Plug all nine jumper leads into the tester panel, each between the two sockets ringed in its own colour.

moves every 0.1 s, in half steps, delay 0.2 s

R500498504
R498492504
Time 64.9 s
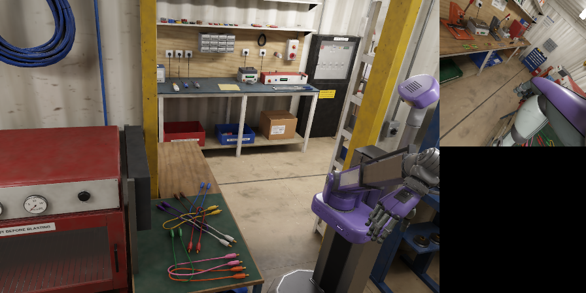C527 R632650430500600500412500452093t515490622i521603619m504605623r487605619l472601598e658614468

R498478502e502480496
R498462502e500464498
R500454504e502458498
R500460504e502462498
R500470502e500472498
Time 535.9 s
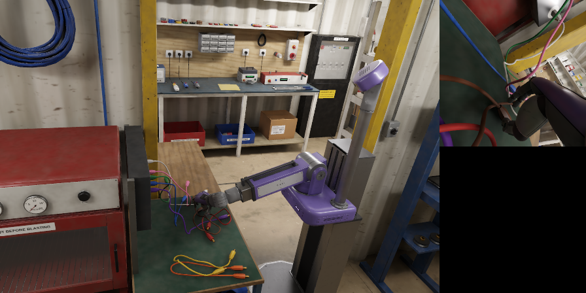C527 R493781617498589546419472551031t515524622i523571623m506571623r491532579l482532570e542737591

R500508502
hold
Rt502500501i500498500m500498500
Rt501503501i500495500m500494500
Ri500494500
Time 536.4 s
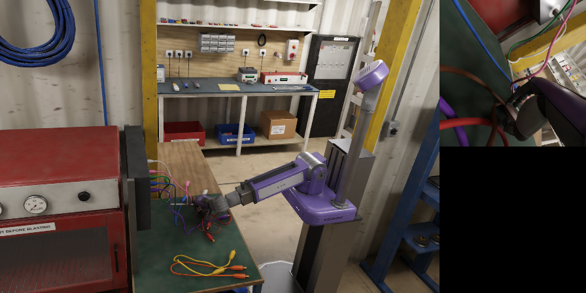C527 R493784617497588547419470551030t514525621i523571623m506571623r491532579l482532570e541739590

Rt501504501i500494500m500494500
Rt501504500i500494499m500494499
Rt502504500i500494499m500494500
Rt502500500i500495499m500499500
Rt502507498i500498500m500497499
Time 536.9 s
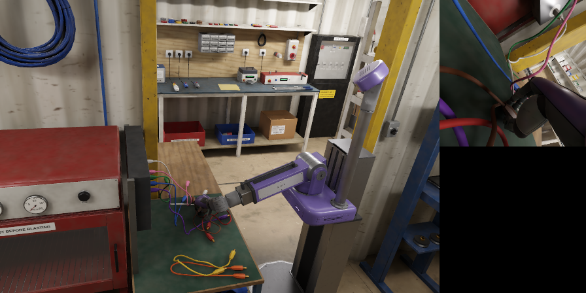C527 R493784617497588547419470551019t513529622i524563623m506563623r491532579l482532570e541739590

Rt503518494i499492499m500491496r501499496l501500498
Rt505529488i498487496m499485493l502499496
R500500502
Rt503521492i498489497m499488495r500499496l502499496
Rm500489495r500499496l501499496
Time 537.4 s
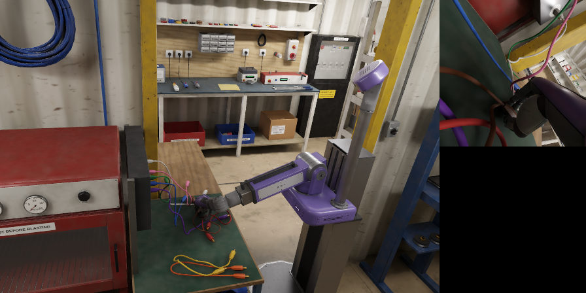C527 R493784617497588547419470551015t514532622i524562623m506562623r492531576l483531567e541739590

Rr500499496
Rr500499496l501499496
Rr500499496l501500497
hold
Rr500499496l500500498
hold
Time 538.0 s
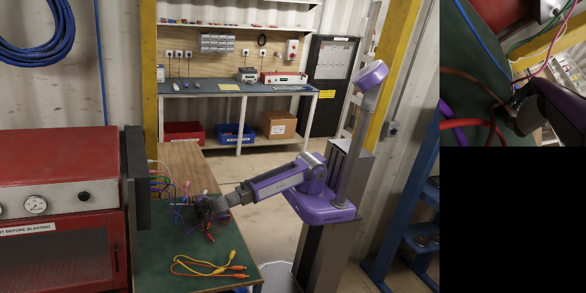C527 R493784617497588547419470551015t514532622i524562623m506562623r492529568l484530559e541739590

Rr500499496l500500498
hold
hold
Rr500500497l500501500
R498500502
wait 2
Rr499501498
R500500500
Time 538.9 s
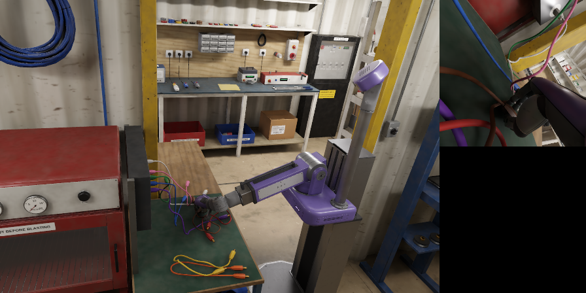C527 R493784617497588547419470551015t514532622i524562623m506561623r492528565l483531557e541739591

R502488500498498496500
R504468500495498490500
R506434499494494480500
R508396497493486473500
R508370495495480470500
R510358495497474472500t504524490i498488497m500488495
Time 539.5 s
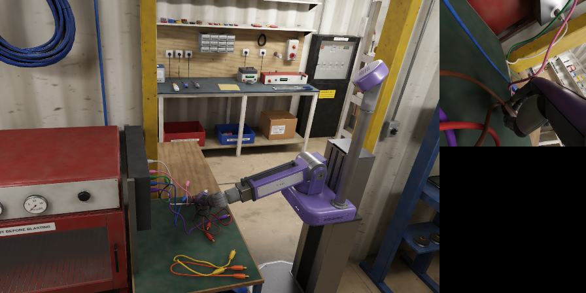C527 R493775616504590544415480549015t514532622i524562623m506561623r492529564l483531557e540726592

R510358495500470476500t504527488i498486496m500486494
R508358495500466480500t504529486i497485495m499485493
R506356495503462486500m499485493
R504360498505460489500
R504358500507458493500t504528487i498484495
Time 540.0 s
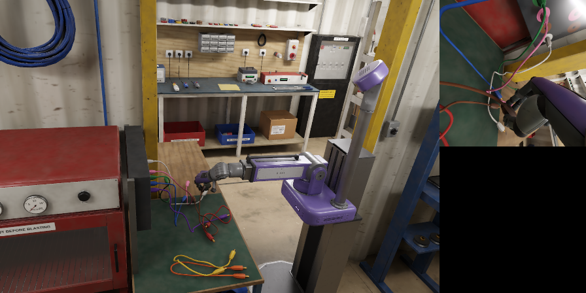C527 R496740614512588545403500525014t515532622i524562623m506561623r492529564l483531557e542693596

R502360504508456495500
R501364508508454499500
R497364512508450503500
R496368518509448507500
R494372523509446509500
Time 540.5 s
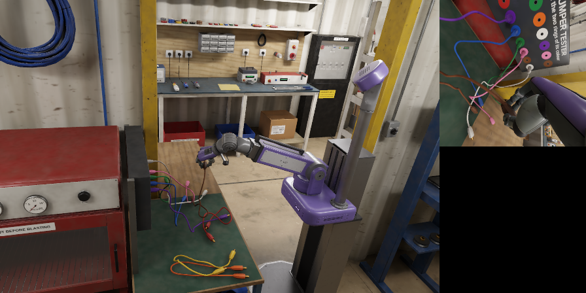C527 R496704615496585552401504487014t516532622i524562623m506561623r492529564l483531557e547666603

R493376527507444511500
R489378531505442514500
R487380535506442518500t502528487
R488382537504442520500
R486388538502440520500
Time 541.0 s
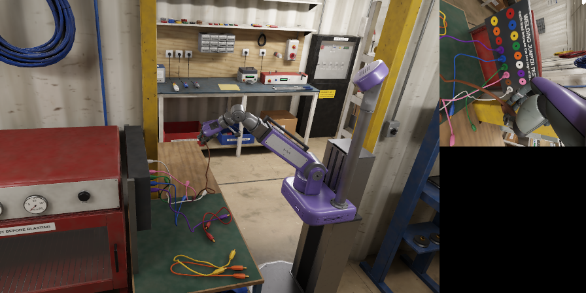C527 R492672620463580547419498441014t516532622i524562623m506561623r492529564l483531557e552643619

R484390540502438518500
R484394540500438518500
R488396539498438520500
R491400535498436520500
R499408530498434520500
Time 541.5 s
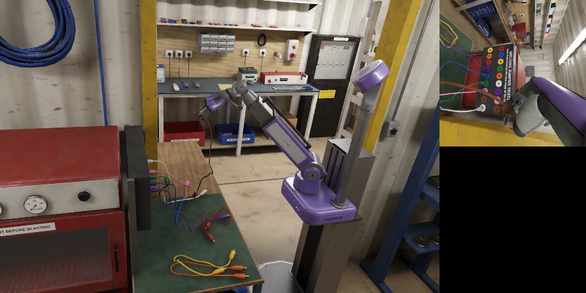C527 R488643628432570520461488408014t515532622i524562623m506561623r492529564l483531557e548624645

R512420519498432516500
R529434507499432514500
R538458494501440510500
R541480488503456508500
R531496487502474502500
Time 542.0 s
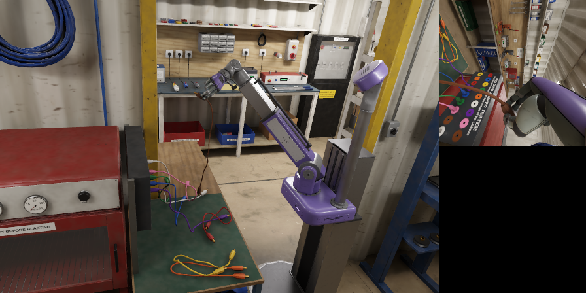C527 R491622632422558476519486403014t515532622i524562623m506561623r492529564l483531557e539610664

R515502491
R504502498500496498500
R500502500
hold
Rt501528487i497485496
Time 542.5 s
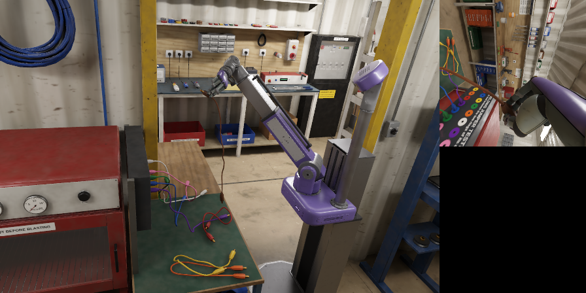C527 R496620629426557464536488407014t515532622i524562623m506561623r492529564l483531557e538609665

hold
hold
hold
hold
hold
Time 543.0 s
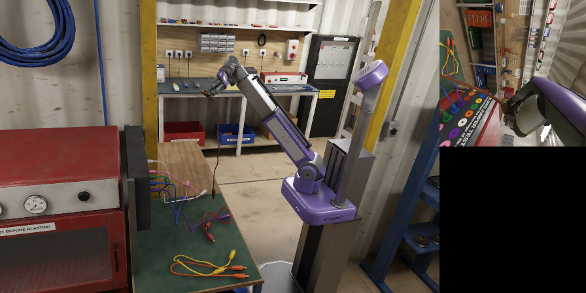C527 R496621629426557464536488407014t514532622i523562623m506561623r492529564l483531557e538610665

hold
hold
hold
hold
hold
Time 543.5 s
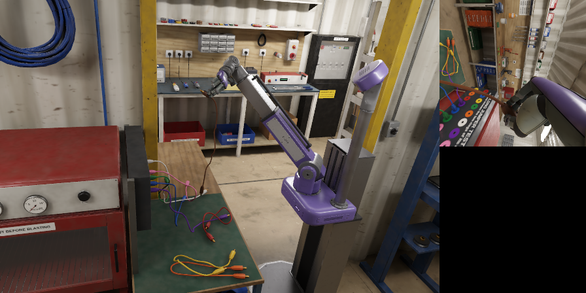C527 R496621629426557464536488407014t514532622i523562623m506561623r492529564l483531557e538610665

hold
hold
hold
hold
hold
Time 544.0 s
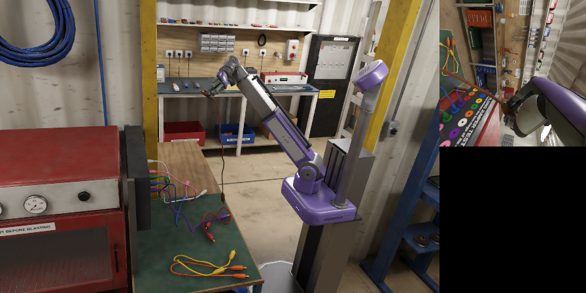C527 R496621629426557464536488407014t514532622i523562623m506561623r492529564l483531557e538610665

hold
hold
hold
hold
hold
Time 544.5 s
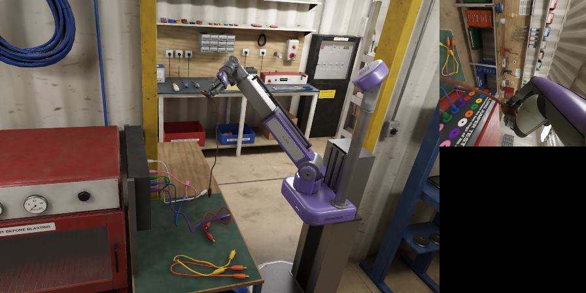C527 R496621629426557464536488407014t514532622i523562623m506561623r492529564l483531557e538610665

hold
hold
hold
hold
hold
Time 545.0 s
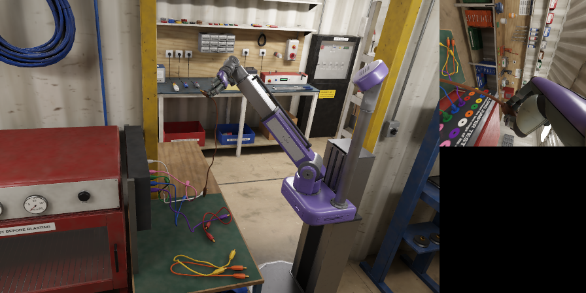C527 R496621629426557464536488407014t514532622i523562623m506561623r492529564l483531557e538610665

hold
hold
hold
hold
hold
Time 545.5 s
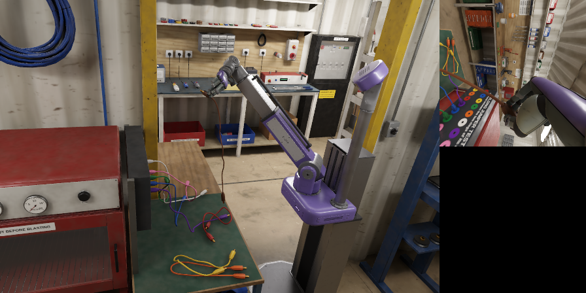C527 R496621629426557464536488407014t514532622i523562623m506561623r492529564l483531557e538610665

Rt504528487i499487496
hold
hold
hold
hold
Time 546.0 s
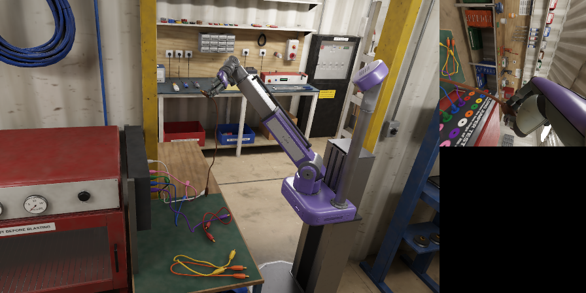C527 R496621629426557464536488407014t515532622i525562623m506561623r492529564l483531557e538610665

hold
hold
hold
hold
hold
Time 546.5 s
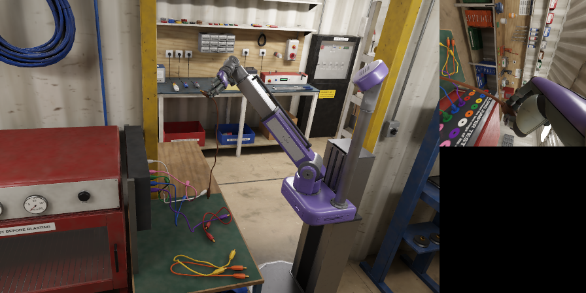C527 R496621629426557464536488407014t515532622i525562623m506561623r492529564l483531557e538610665

hold
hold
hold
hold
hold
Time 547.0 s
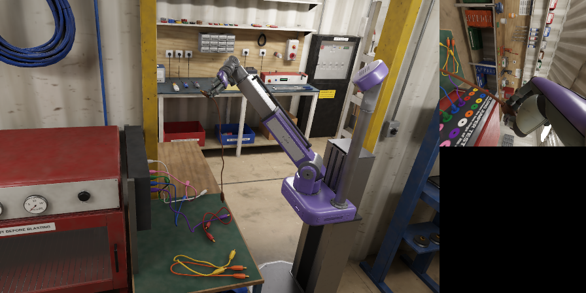C527 R496621629426557464536488407014t515532622i525562623m506561623r492529564l483531557e538610665

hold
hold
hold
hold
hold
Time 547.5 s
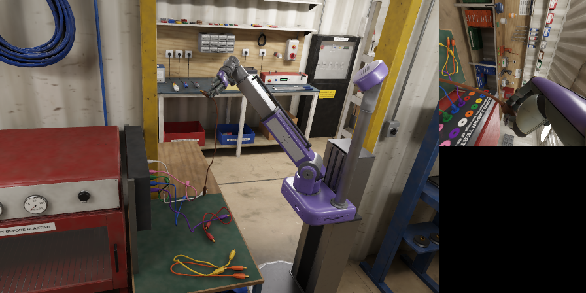C527 R496621629426557464536488407014t515532622i525562623m506561623r492529564l483531557e538610665

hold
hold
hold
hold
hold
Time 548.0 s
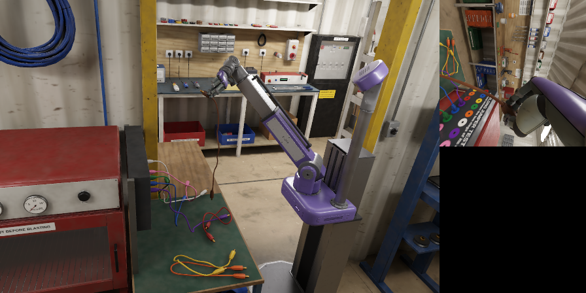C527 R496621629426557464536488407014t515532622i525562623m506561623r492529564l483531557e538610665

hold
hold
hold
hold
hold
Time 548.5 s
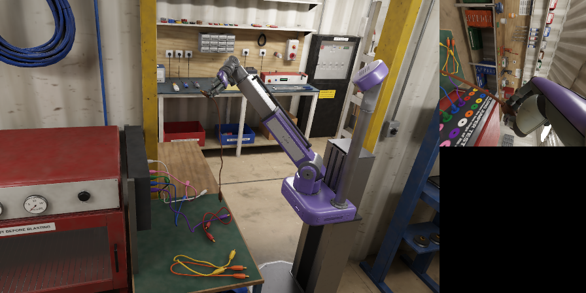C527 R496621629426557464536488407014t515532622i525562623m506561623r492529564l483531557e538610665

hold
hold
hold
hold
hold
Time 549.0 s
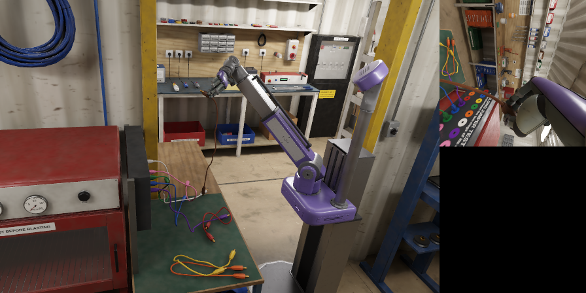C527 R496621629426557464536488407014t515532622i525562623m506561623r492529564l483531557e538610665

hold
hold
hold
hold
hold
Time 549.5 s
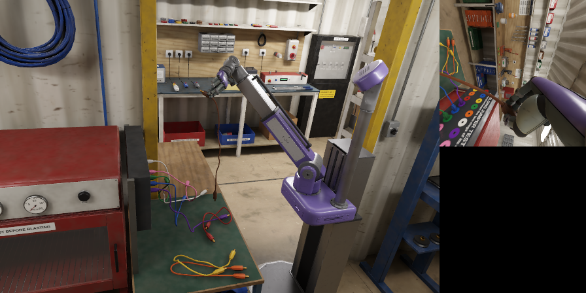C527 R496621629426557464536488407014t515532622i525562623m506561623r492529564l483531557e538610665

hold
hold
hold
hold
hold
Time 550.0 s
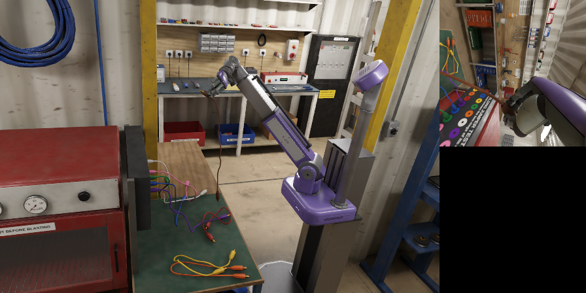C527 R496621629426557464536488407014t515532622i525562623m506561623r492529564l483531557e538610665

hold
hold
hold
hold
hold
